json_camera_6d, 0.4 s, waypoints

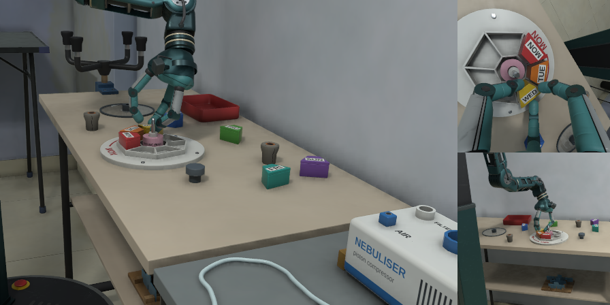R -164 -63 1083, -47 86 20, -63 -48 61, 34, tips 0 -27 151, 15 9 148, -27 15 152. Base. Camera 338, 5 -95 -31
{"arm": {"position": [-0.164, -0.063, 1.083], "rotation": [-0.622, -0.162, -0.766, -0.630, -0.478, 0.612], "gripper": 0.034, "thumb": [0.000, -0.027, 0.151], "index": [0.015, 0.009, 0.148], "middle": [-0.027, 0.015, 0.152]}, "base": [0.000, 0.000, 0.000]}

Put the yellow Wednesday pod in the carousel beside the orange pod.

{"arm": {"position": [-0.161, -0.094, 1.074], "rotation": [-0.679, -0.177, -0.713, -0.588, -0.450, 0.672], "gripper": 0.054, "thumb": [0.000, -0.040, 0.153], "index": [0.030, 0.017, 0.152], "middle": [-0.030, 0.017, 0.152]}, "base": [0.000, 0.000, 0.000]}
